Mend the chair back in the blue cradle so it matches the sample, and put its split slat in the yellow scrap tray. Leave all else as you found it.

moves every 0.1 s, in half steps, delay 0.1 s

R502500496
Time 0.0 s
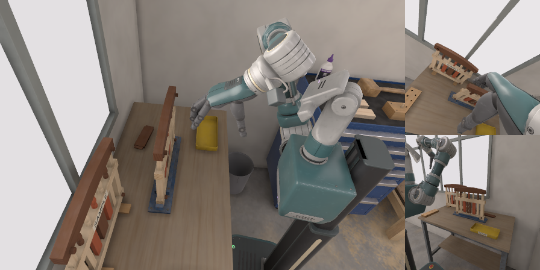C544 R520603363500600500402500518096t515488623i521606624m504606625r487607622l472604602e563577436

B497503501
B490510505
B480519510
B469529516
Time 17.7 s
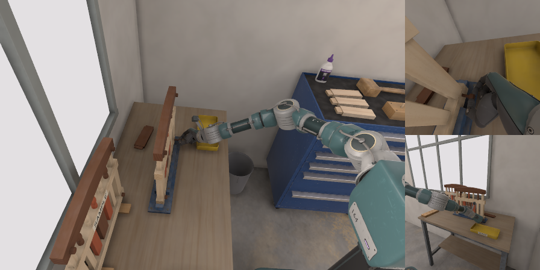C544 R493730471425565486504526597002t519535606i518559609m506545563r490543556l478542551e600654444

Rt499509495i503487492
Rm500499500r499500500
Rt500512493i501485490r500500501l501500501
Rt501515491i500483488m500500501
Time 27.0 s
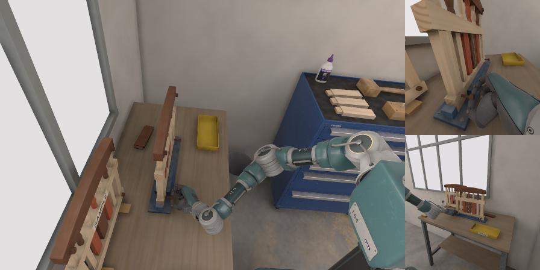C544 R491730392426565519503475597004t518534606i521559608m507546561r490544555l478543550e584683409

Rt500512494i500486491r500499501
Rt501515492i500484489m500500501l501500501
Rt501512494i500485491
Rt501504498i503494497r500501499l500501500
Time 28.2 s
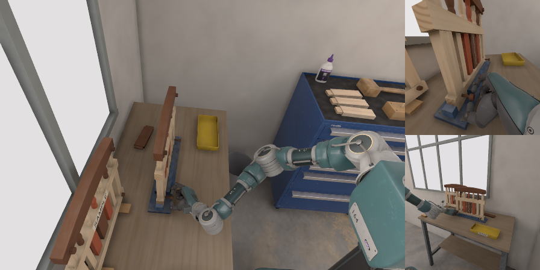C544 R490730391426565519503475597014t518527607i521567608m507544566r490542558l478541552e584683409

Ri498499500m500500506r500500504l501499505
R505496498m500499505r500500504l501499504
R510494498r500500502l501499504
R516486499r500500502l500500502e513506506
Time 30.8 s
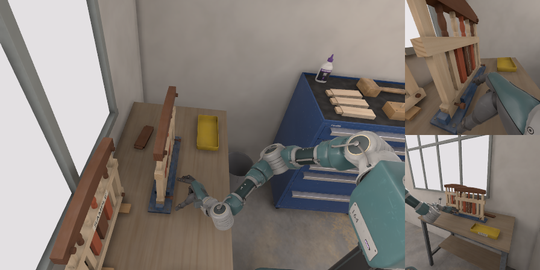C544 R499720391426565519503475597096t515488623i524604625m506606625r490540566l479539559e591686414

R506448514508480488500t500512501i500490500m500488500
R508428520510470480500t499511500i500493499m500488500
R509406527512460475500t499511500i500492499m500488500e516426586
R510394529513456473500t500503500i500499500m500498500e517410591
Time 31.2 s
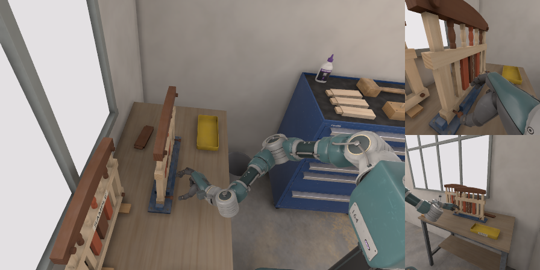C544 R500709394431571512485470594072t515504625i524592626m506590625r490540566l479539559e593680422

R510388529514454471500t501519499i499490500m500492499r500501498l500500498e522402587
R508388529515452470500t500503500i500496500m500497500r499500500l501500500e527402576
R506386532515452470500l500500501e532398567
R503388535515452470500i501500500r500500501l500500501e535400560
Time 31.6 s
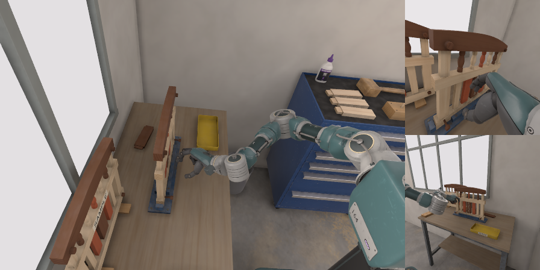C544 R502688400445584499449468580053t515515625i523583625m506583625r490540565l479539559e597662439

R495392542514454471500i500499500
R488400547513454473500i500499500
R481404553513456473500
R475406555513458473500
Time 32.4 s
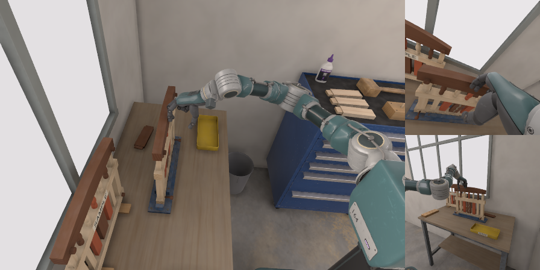C544 R495649422484599494405486529058t515510625i524583625m506583625r490540566l478539560e599636448

R445468540512466481500i500501500m500501500
R444492532510474485500t500501500i500499500m500499500
R456518521508482488500t501504500i500497500m500497500r500500499
R471534513505488494500t500501500i500499500m500499500r499500500
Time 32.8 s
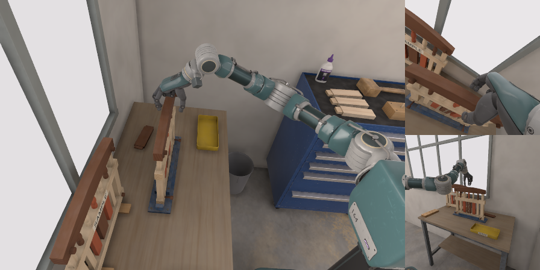C544 R484644430498600499400498507059t515510625i524583625m506584625r490540566l478539560e584632441

R488542505t500506500i500497500m500497500r500500499
R499538502t500499500i500501500m500501500r500500501
R503528499
R502518496
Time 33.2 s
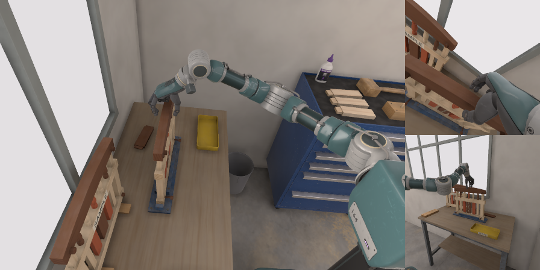C544 R482652432500600500400500504054t515513625i524582625m506582625r490540566l478539560e582634439

R502510496
hold
hold
hold
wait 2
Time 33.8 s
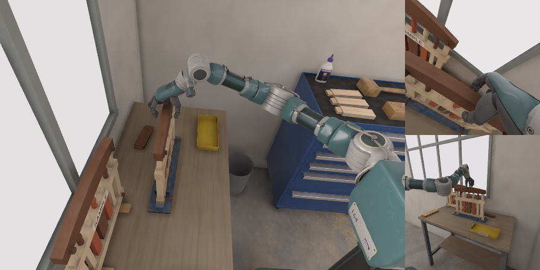C544 R481654432500600500400500504057t515511625i524583625m506583625r490540567l478539560e582635440

hold
R503500499t500505500i500495500m500495500
R503502499
R503502499500502500500i500495500m500495500
Rt500501500i500499500m500499500r500500499
Rt501509499i500495500m500495499r500500498l501500499
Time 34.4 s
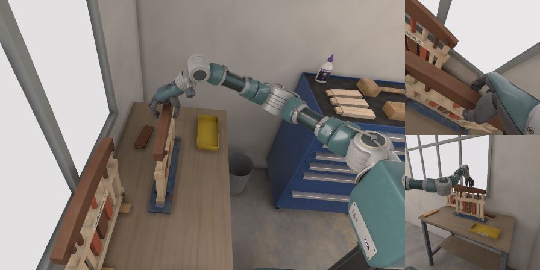C544 R481654432500600500400500505047t515515625i524578625m506578625r490540567l478539560e582635440

Rt500501500i500499500m500498500r500500499l501500500
Rt500505500i500494500m500494500
Rt500508500i500490500m500490500r500500501l500500501
Rt500511500i500488500m500488500
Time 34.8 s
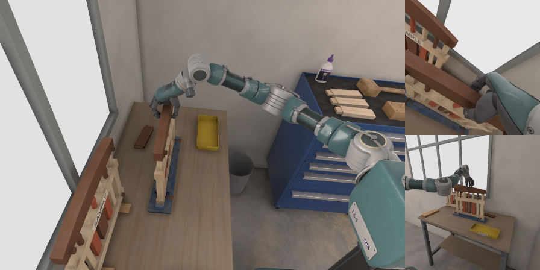C544 R481654432500600500400500505038t515520625i524573626m506573625r490540565l479539559e582635440

Rt500503500i500498500m500499500
Rt501513497i499495498m500495498r500500498l500500498
Rt502526491i498489496m500490495r500500497
Rt503533486i498483494m499484493r500500497l501500497
Rt503531487r500500497l501501497
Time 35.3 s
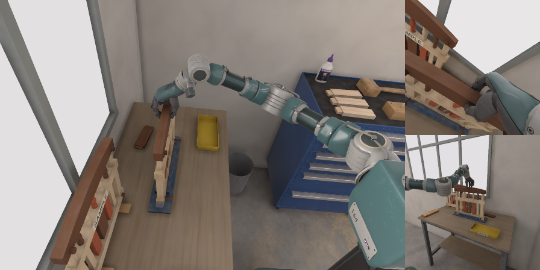C544 R481654432500600500400500505025t515527624i523567625m506567625r490540564l479539558e582635440

Rt503532487i498481494m499483493r500500497
Rr500500497l501500498
Ri498482494r500500497l500500498
hold
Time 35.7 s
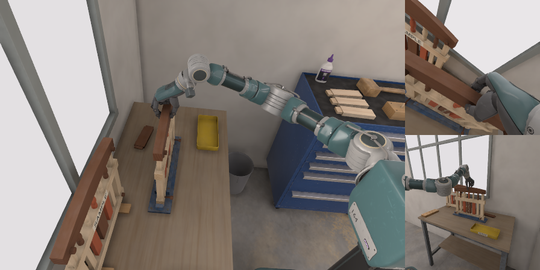C544 R481654432500600500400500505024t515528624i524566625m506567625r490540561l479540555e582635440

Rr500501497l500500498
hold
Rl500501498
hold
R504496496r499501499
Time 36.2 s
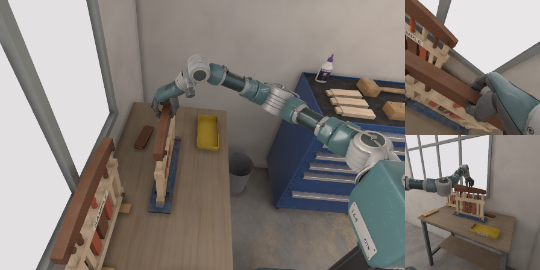C544 R481654432500600500400500505024t515527624i524566625m506566625r490541557l479540552e582635440

hold
Rr500501499l500501499
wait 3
R504492497
R504486497e494488499
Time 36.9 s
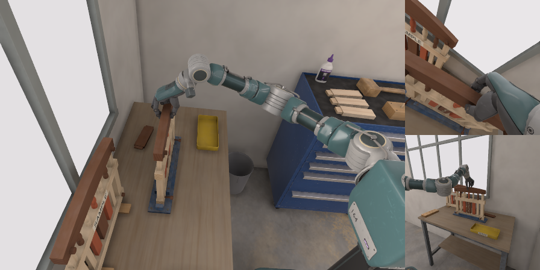C544 R482654432500600500400500505024t515527624i524566625m506566625r490542556l478542551e583635440

R504478497500500500500
R504468497
R504458497
R502452496
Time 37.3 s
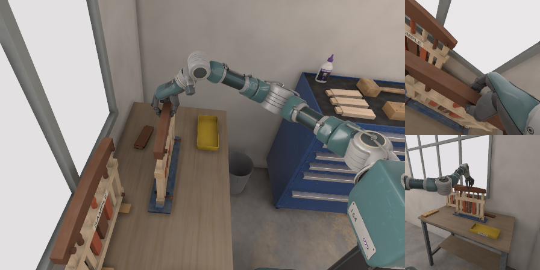C544 R482652432500600500400500505024t515527624i524566625m506566625r490542556l478542551e582633440

R504448497
R504460497
R504474497
hold
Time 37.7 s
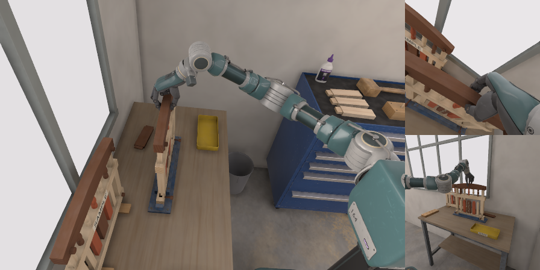C544 R482644432500600500400500505024t515527624i524566625m506566625r490542556l478542551e580630439

hold
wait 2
R506492496
R511492496t504533486r499501500
R520492496
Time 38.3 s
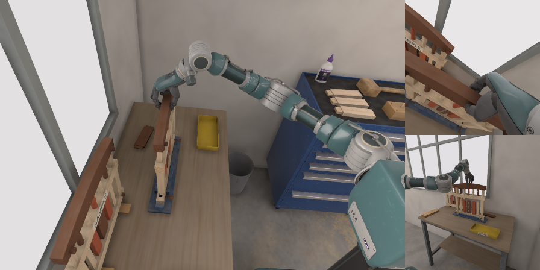C544 R482644432500600500400500505024t515527624i524566625m506566625r490542556l478542551e580630439

R527492495
R535494493
R539494488500502500500
R542494478500504500500
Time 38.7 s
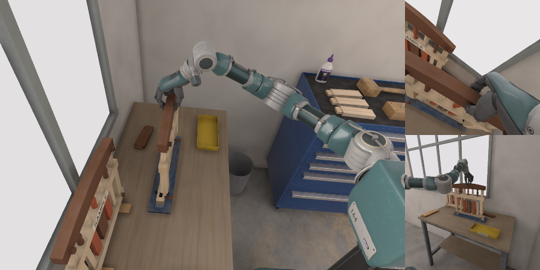C544 R486644431500600500400500505024t515527624i524566625m506566625r489543556l478542551e584631441

R543494468500506500500
R541496453500508500500
R541496444500510500500
R536496431499512497500
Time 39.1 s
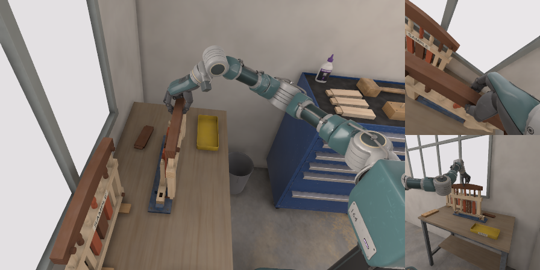C544 R494644426499600500400499509024t515527624i524566625m506566625r489543556l478542551e590632445

R532496422499516497500e493498496
R523498409500518500500
R516498401500520500500
R507498392500520500500
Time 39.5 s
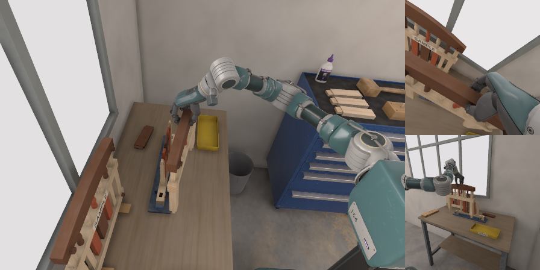C544 R500645411500600500402500519024t515527624i524566625m506567625r489543556l478542551e589632444

R504498388500522500500
R503500390500522500500
R504502393500522500500
R505504400500520500500e441494444
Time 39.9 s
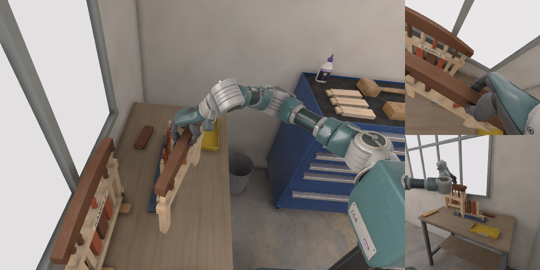C544 R501646389500600500406500533024t515527624i524566625m506566625r489543556l478542551e576633435

R504508406500518500500e451480451
R504512419500516500500e461466461
R504518428500514500500e469464467
R504520442500512500500e475468470
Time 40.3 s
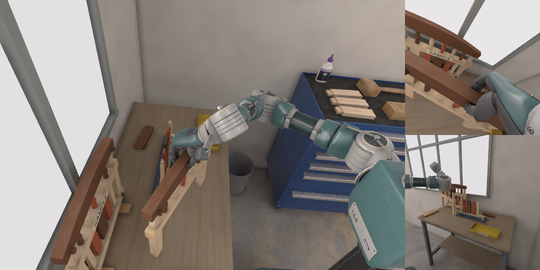C544 R501649370500600500411500545024t515527624i524566625m506566625r489543556l478542551e565630424

R502520450500510500500e479472474
R502522465e485480481
R502520474500504500500e492494489
R503518486e497504496
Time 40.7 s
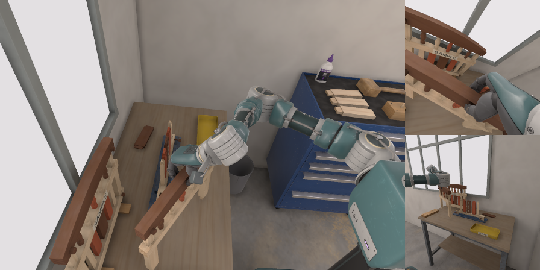C544 R501655361500600500414500552024t516527624i524566625m506566625r489543556l478542551e561625419

R504516493
R504512497
R504506497
R502500496
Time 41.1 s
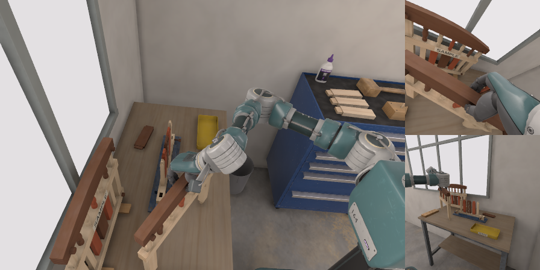C544 R501659359500600500415500552024t515527624i524566625m506566625r489543556l478542551e560626418

R502498496
hold
hold
hold
hold
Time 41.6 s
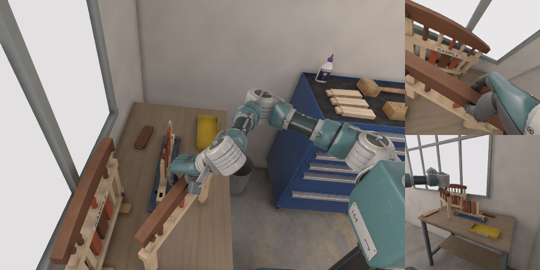C544 R501660359500600500415500552024t515527624i524566625m506566625r489543556l478542551e560627418

R504496497
R506496496
R509496495
R507496495
hold
R504500497t503526491i498486496m500487495
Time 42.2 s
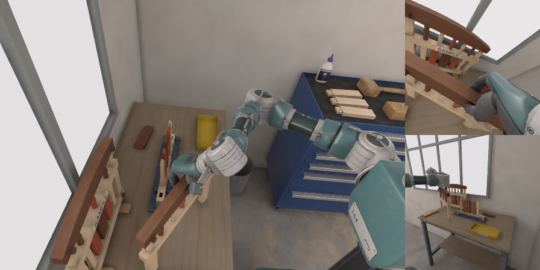C544 R502660359500600500415500552024t515527624i524566625m506566625r489543556l478542551e560627418

Rt501509498i499495499m500496499
Rt500499500i500501500m500501500
Rt500499500i500501500
Rt500499500i500502500m500502500
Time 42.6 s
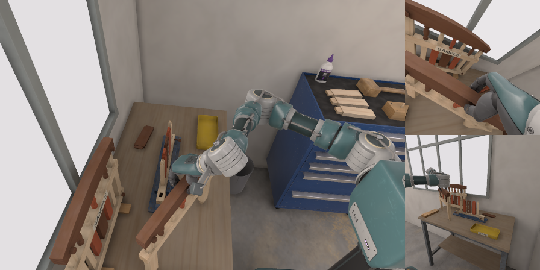C544 R502660359500600500415500552026t516526624i524567625m506567625r489543556l478542551e560627418

Rt500499500i500502500m500502500
Rt500494500i500505500m500506500r500499501l500499501
Rt500491500i500509500m500509500r500498504
Ri500507500m500506500r500499503l500499504
Rt500496500m500503500r500499507
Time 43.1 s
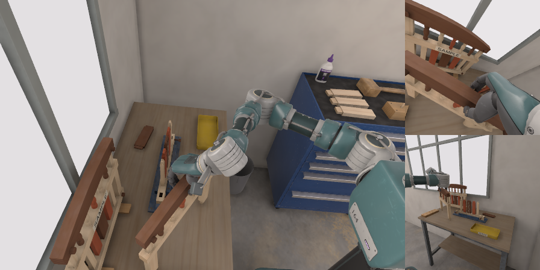C544 R502660359500600500415500552035t516522624i524572625m506572625r490542557l478541551e560627418

Rl501499506
Rl501500503
Rr500500502l500500503
Rr500500502l500500502
